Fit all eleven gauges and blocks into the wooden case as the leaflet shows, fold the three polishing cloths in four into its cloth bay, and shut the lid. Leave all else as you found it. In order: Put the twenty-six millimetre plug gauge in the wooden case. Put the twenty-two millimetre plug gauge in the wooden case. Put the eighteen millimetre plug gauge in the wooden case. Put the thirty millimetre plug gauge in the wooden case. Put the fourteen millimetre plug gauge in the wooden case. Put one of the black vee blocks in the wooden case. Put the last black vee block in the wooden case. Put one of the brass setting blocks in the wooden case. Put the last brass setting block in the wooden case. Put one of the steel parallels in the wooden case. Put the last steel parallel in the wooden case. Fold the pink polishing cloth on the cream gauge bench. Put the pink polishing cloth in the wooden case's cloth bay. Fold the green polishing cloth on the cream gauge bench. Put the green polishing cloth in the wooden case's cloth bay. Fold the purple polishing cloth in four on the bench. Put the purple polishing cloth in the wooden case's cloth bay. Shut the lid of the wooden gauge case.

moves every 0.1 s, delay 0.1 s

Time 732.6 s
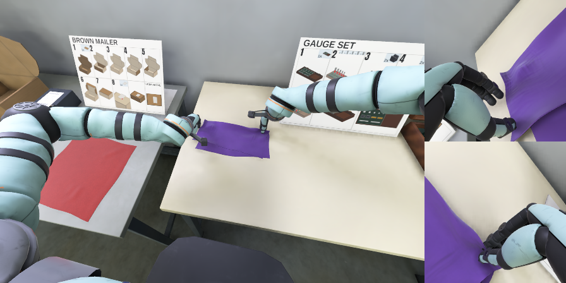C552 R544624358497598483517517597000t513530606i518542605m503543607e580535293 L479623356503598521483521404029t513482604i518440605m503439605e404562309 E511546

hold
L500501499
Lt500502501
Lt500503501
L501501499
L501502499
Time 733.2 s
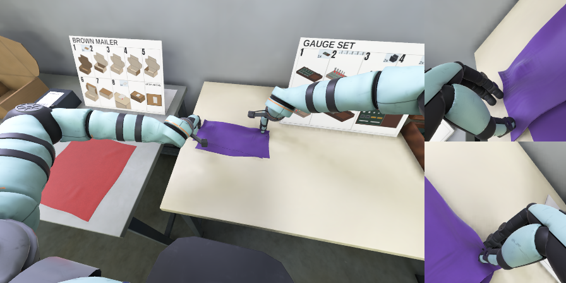C552 R544624358497598483517517597000t513530606i518542605m503543607e580535294 L479624356503598521483521404028t513480604i518440605m503439605e404563309 E511546

L501503498499500500500t500504501
L501503496t501504501
L501503495t501505501
L500502495t502507501
L500502495t502509501
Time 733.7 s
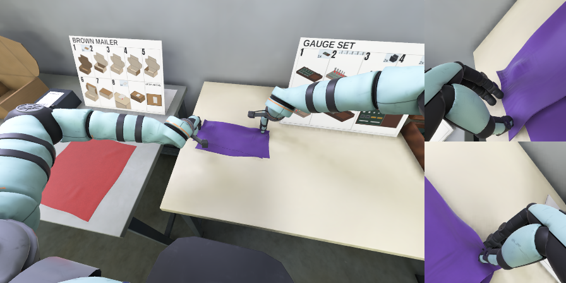C552 R544624358497598483517517597000t513530606i518542605m503543607e580535294 L480624355503598520483520404025t511477604i518440605m503439605e404563309 E511546

L500502495t502510501
L500502494t502511501
L500502493
L500502492t502511501
L500502492
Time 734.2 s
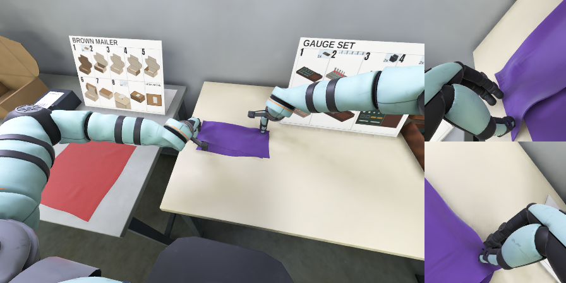C552 R544624358497598483517517597000t513530606i518542605m503543607e580535294 L480624352503598520483520404027t513480604i518440605m503439605e404563308 E511546

L500502493t501511502
L500503492
L500503492e501501500
L500503492e501501500
L500503493t500511501e501503500
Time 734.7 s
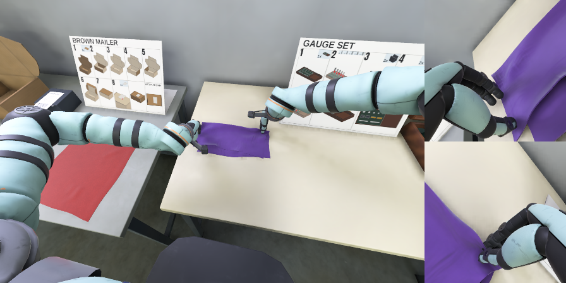C552 R544624358497598483517517597000t513530606i518542605m503543607e580535294 L480624349504598520483520404029t514481605i518440605m503439605e403564308 E511546

L499504494e500504500
L499504495e500503500
L500504495t499510500
Lt499511500
hold
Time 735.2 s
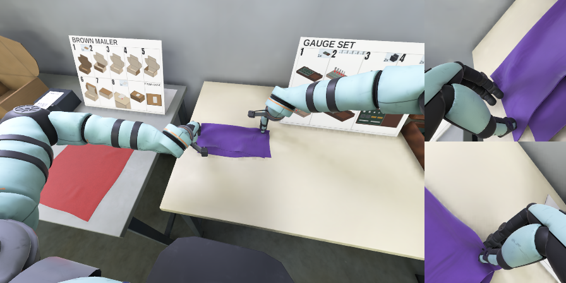C552 R544624358497598483517517597000t513530606i518542605m503543607e580535294 L480624347504598520483520404029t513481605i518440605m503439605e403563308 E511546

hold
L499503498
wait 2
R500498500 L500500498
R501498502t503528486i498486492m501491493 L500496498
R501498502t501508496i499503499m500506499 L500490499501500500500t500507501
R501498501t500491499i500515500m499513499 L499485499t500502500
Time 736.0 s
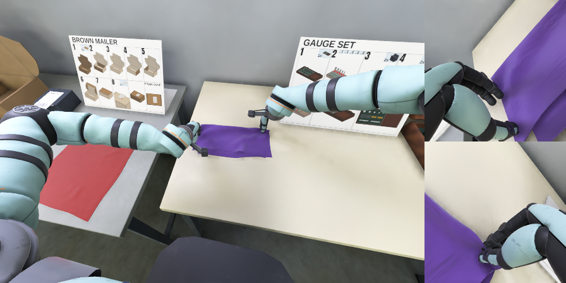C552 R544623358497598483517517597000t513530606i518542605m504543607e580535294 L480623347503598520483520404036t513488605i518440605m503439605e403563308 E511546

R501498501t499487499i499517500m498515498 L498483498t500494500
R501498501t500484500i500517500m499514498 L496482498t500499499i500492500m500492500
R500498501t500492500i500508500m500507499 L493483498499500500500t500505499i500487500m500487500
R500498501i500502500m500502500 L490485498497500501500
R501498501 L487487498496500501500
